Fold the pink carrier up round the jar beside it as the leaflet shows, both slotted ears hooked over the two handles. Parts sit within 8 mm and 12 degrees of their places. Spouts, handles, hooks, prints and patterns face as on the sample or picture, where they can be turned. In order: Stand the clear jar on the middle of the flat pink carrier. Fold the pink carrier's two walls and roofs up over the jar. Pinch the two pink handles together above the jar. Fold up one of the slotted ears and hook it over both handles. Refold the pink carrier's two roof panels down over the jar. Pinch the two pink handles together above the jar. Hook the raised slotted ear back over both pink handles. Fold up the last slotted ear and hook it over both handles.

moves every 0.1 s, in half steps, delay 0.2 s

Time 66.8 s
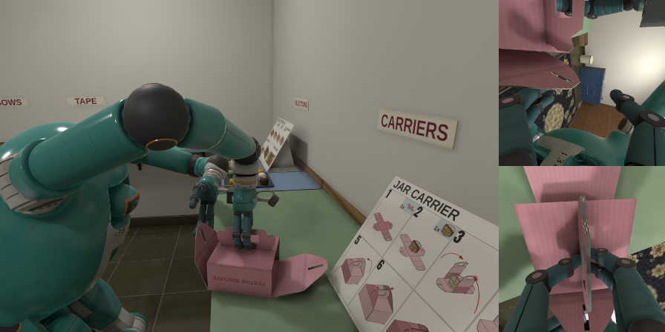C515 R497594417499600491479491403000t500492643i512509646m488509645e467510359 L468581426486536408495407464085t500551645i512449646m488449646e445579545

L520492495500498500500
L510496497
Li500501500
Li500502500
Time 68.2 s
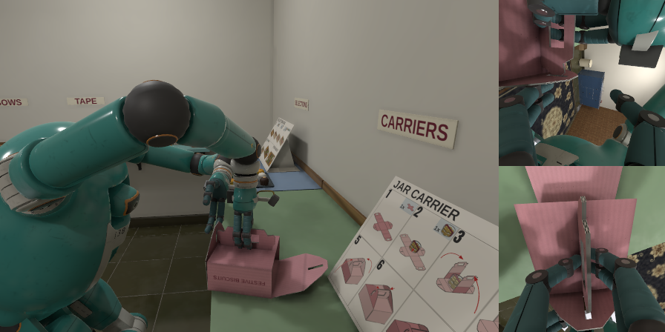C515 R497594418499600491479491403000t500492643i512509646m488509645e467509360 L475579425488536408496407464084t500552645i512450647m488449647e448577542

L516500497
L512500499
L510500499
Ri500492496m500493497 L508500499498498496500
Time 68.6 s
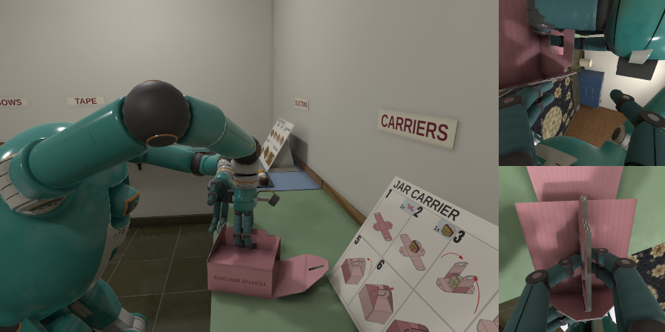C515 R497594417499600491479491403000t500492643i512509646m488509645e467509360 L477579424487536408497407464085t500552645i512449647m488449647e449576541

hold
Li500501500
Rt500509496i500491496m500492496
Rt500510496i500490496m500491496 L499502510500500496500
L492502527502498496500
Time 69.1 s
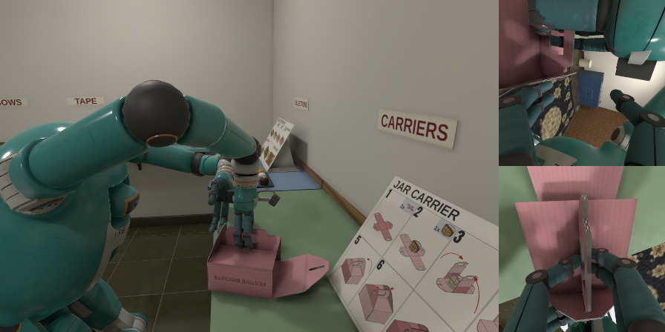C515 R497594417499600491479491403000t500492643i512509645m488509645e467509360 L478578424488536407497407464085t500552645i512449647m488449647e449577541

L487502549504492496500
Ri500489495 L490504567504486498500
R500500500500498500500 L503508582504480500500
R500498500500494500500 L520514591504474502500
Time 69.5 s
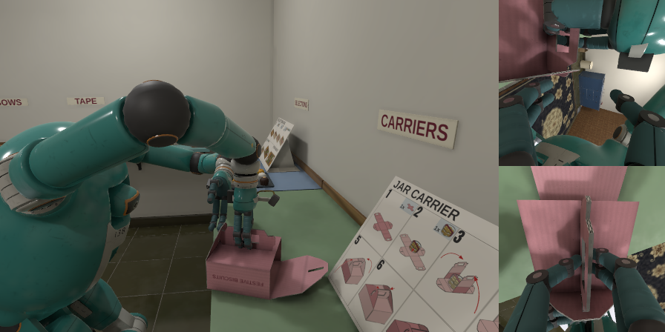C515 R497594418499600491479491403000t500493643i512509646m488508645e467509360 L476579431493538408497407462085t500552645i512450647m488449647e443575550

R500498500500488500500 L540520586504472502500
R500498500500484500500 L553526571506472500500
R502498500500482500500 L569532548506472500500
R502498500498482500500t500511495 L582536525504474500500
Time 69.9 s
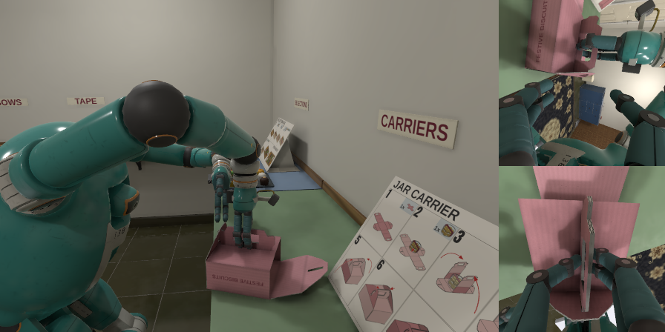C515 R497594418499600491485491402000t500492643i512509645m488508645e467509359 L482582450510541409505409460085t500552645i512450647m488449647e432572563

R502498500498482500500 L593536508500482500500
R502498500500480500500 L598532502498488500500
R500500500502480500500 L600530499498492500500
R500500500500482500500 L600530497498494498500
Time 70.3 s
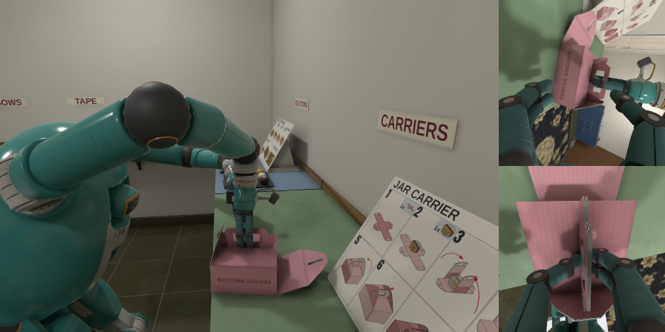C515 R497594418500600490498490400000t500492643i512509645m488508645e467510359 L501590455524542413512409460085t500551645i512450647m488449647e436575558

R500500500500486500500 L600530491498496496500
R500500500500490500500 L597530486496496498500
R500502500500494500500 L593528476496496498500
L584528468498496498500
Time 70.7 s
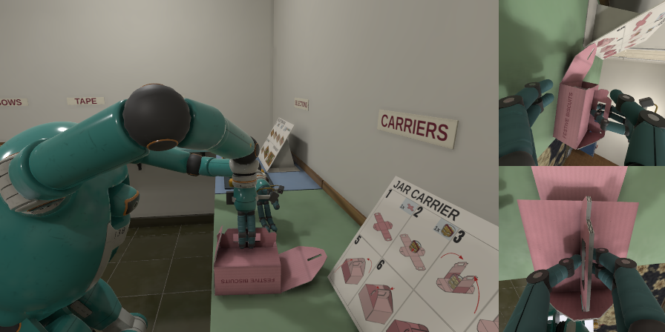C515 R497594418501600491511491401000t500493643i512509646m488508645e467510359 L523596454528540413512408462085t500551645i512450647m488449647e446580543

L562524468
L538516475500496500500
L519508487
hold
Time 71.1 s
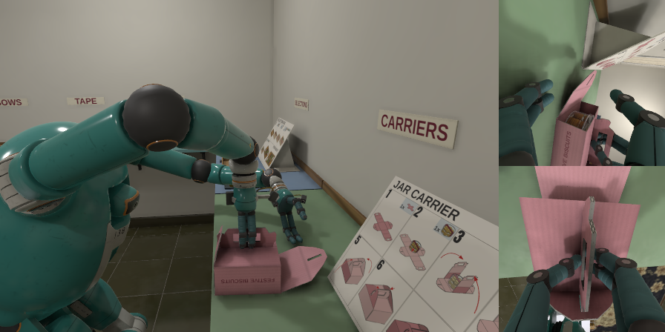C515 R497594418501600491512491401000t500493643i512510646m488508645e467510359 L538601447529538412512407464085t500551645i512450647m488449647e453580528

hold
hold
hold
L505500478498502500500
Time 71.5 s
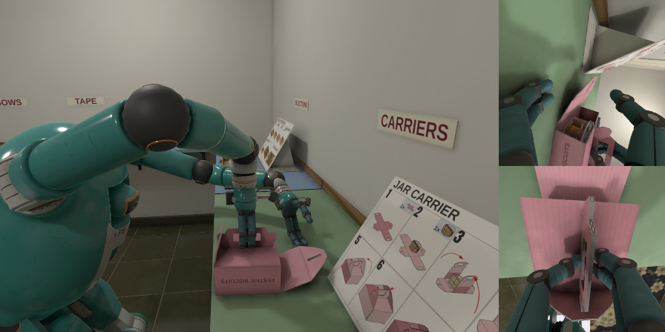C515 R497594418501600491512491401000t500493643i512510646m488508645e467510359 L540602446530538412513407464085t500552645i512450647m488449647e454580527

L507500449498504500500
R500502500500498500500i500487494m500492497 L509498423500506500500
L512498413502508500500
L510494413500508502500
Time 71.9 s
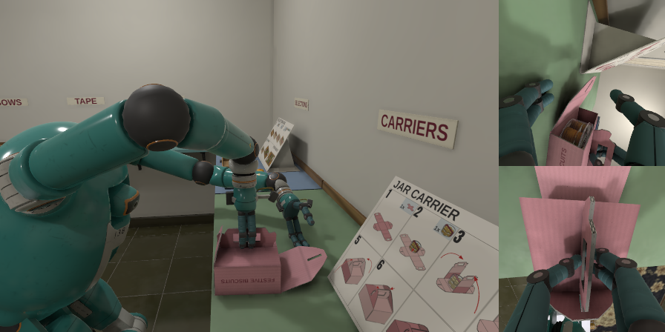C515 R497594418501600491512491401000t500493643i512510646m488508645e467510359 L541602439528537412512407465085t500551645i512450647m488449647e457579519

L507486425500508506500
L505472450501506514500
L500458472499506520500
L493452488500508524500
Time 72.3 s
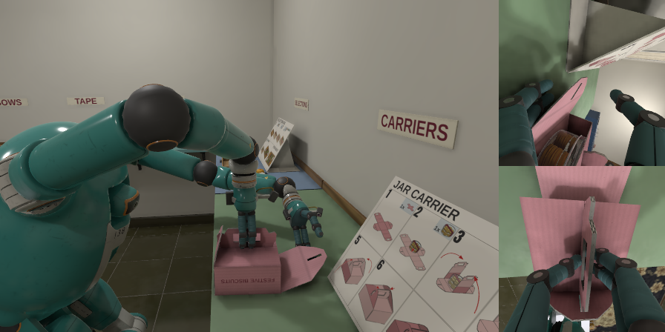C515 R497594418501600491513491401000t500493643i512510646m488508645e467510359 L543600422521538410513408464085t500551645i512450647m488449647e462572502

L486450495502510528500
L476452496504512532500
L468456496504514532500
L464460496504512528500m500501499
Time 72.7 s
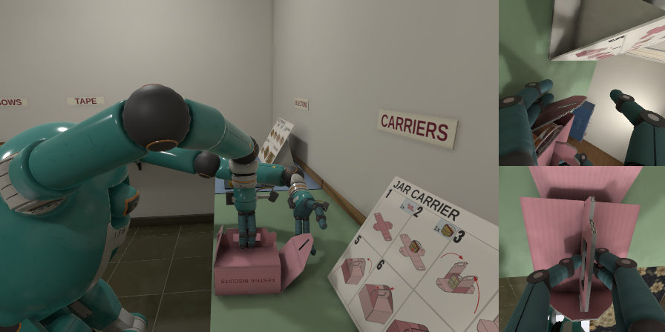C515 R497594418501600491513491401000t500493643i512510646m488508645e467510359 L540589419508541409528412462085t500552645i512450647m488449647e465560494

L462466494503510522500
L470478498503508514500
L478486499502504506500
L488494501
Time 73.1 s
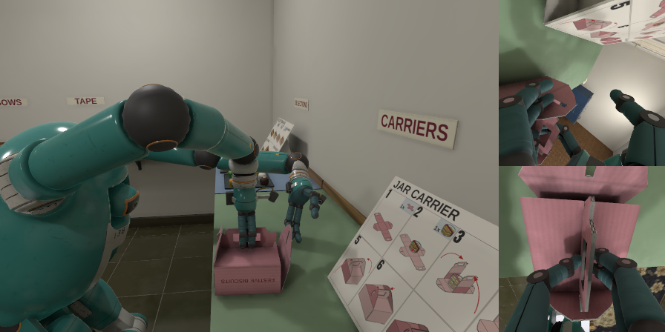C515 R497594418501600491513491401000t500493643i512510646m488508645e467510359 L532582418492544410540419457084t500552645i512450647m488450646e465555493

L494500500500500502500
L500500500m500499501
hold
hold
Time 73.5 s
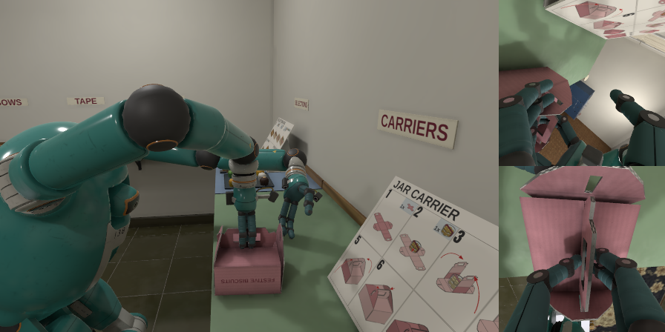C515 R497594418501600491513491401000t500493643i512510646m488508645e467510359 L530580418490544411541420456084t500552645i512450647m488450646e465557497

hold
L494500498
L488498499
L484498501500500500500
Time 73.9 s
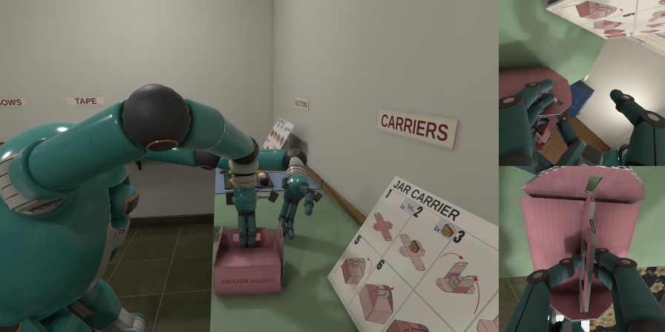C515 R497594418501600491513491401000t500493643i512510646m488508645e467510359 L529580418490544411541420456085t500552645i512450647m488449647e465557497

L478498499
L476498500
L476500500
L480498499
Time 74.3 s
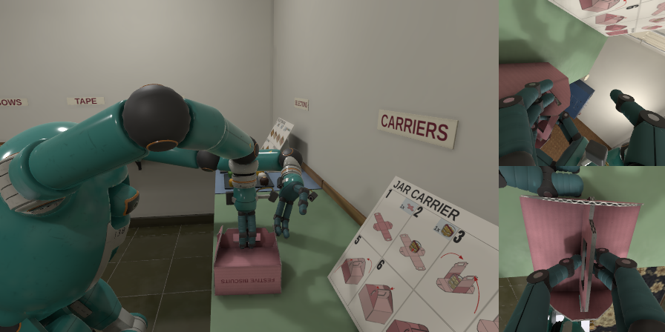C515 R497594418501600491513491401000t500493643i512510646m488508645e467510359 L525580418490544411541420456085t500552645i512450647m488450647e465561504

L484500497
L488500493m500496499
hold
Lm500494499
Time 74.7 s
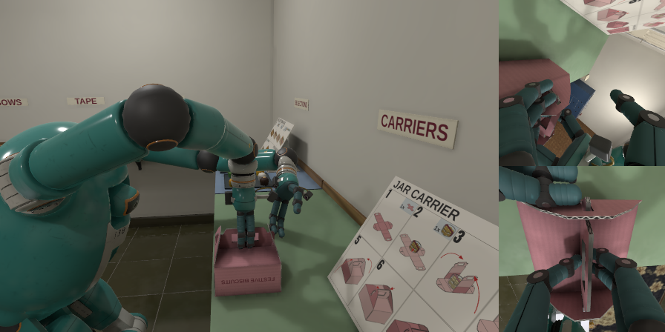C515 R496594418501600491513491401000t500493643i512509645m488508646e467510359 L523580419491545411540420456083t500552645i512450647m488453647e464563508

hold
Lm500493500
L494500494
L504500496m500492500
Rt500508496i500491496m500494497 L516500499
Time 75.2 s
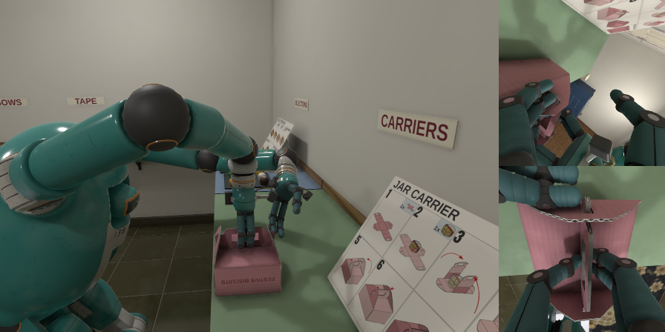C515 R496594418501600491513491401000t500493643i512509645m488508646e467510359 L523580419491545411540420456083t500552645i512450647m488452646e464563508

R506500500t500503499i500497499m500498499 L527500512500500502500m500493499
Rt500499500i500501500m500501500 L530498528500500498500
Rt500498500i500502500m500502500 L519492553501498492500m500502500
R502496500t500496500i500503500m500503500 L507486576501498488500m500504500
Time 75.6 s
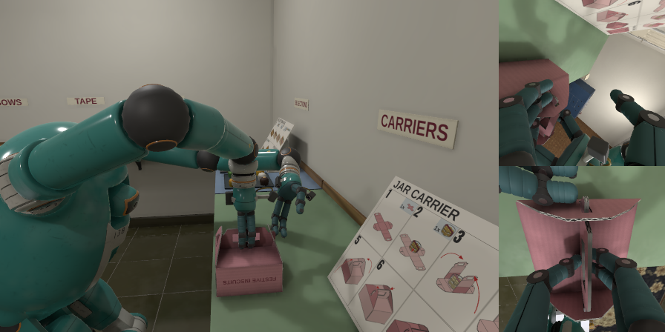C515 R497594418501600491513491401000t500492643i512510646m488509646e467510359 L527580421490545411540420455087t500552645i512450647m488445646e465560504

R502488500t500496500i500504500m500504500 L490482593503500484500
R500476502t500485501i500513500m500513500 L472474596503502482500
R500458502t500478502i500521501m500521501 L458464589503500482500
R500444500t500475502i500523501m500524501e486472499 L449460577503500484500
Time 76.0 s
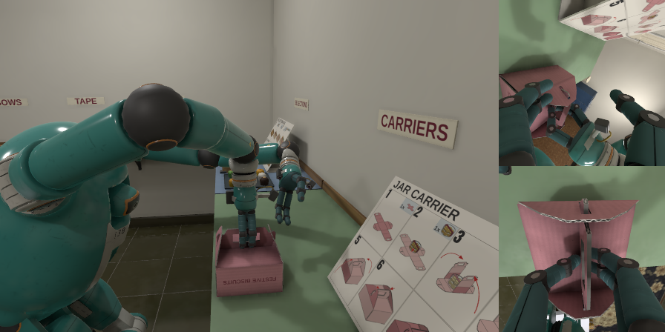C515 R497592418501600491513491401007t500488644i512513646m488513646e467509358 L527576437495547412532417454085t500551645i512450647m488448646e462562523

R496436500 L450464557503502488500
R492432499 L460472539501502490500
R488430497 L477486520
R482430499 L490494507
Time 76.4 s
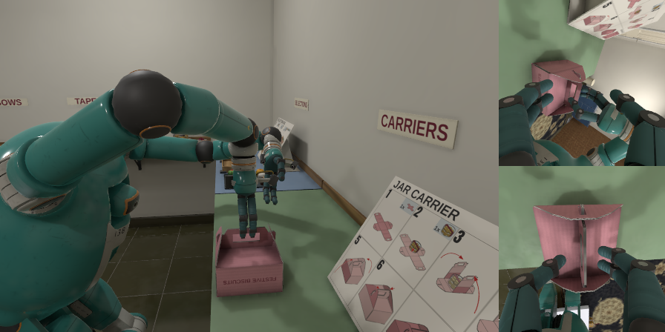C515 R496579418502600491513491401055t500463646i512535647m488536647e463503357 L517568452501549413522415452085t500551645i512450647m488449646e454562541

R480444499t500499500
R482460499
R490480501
hold
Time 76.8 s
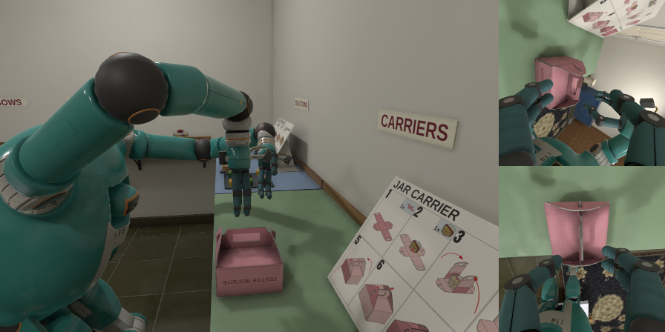C515 R493566417502600491513491401059t500462646i512537647m488538647e460499355 L515567454501549413521415452085t500551645i512450647m488449646e453562542

hold
hold
hold
hold
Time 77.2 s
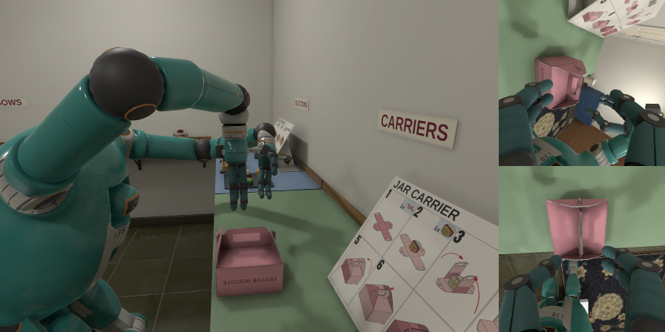C515 R492564418501600491513491401059t500461646i512537647m488538647e460498355 L515567454501549413521415452085t500551645i512450647m488449646e453562542

hold
hold
hold
hold
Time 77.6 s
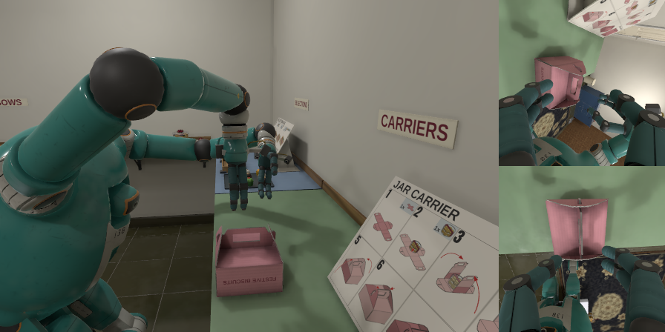C515 R492565418501600491513491401059t500461646i512537647m488538647e460498355 L515567454501549413521415452085t500551645i512450647m488449646e454562542

hold
hold
hold
hold
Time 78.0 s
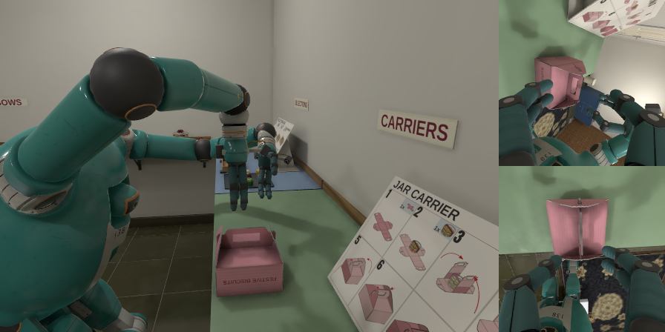C515 R492565418501600491513491401059t500461646i512537647m488538647e460498355 L515567454501549413521415452085t500551645i512450647m488449646e454562542

done
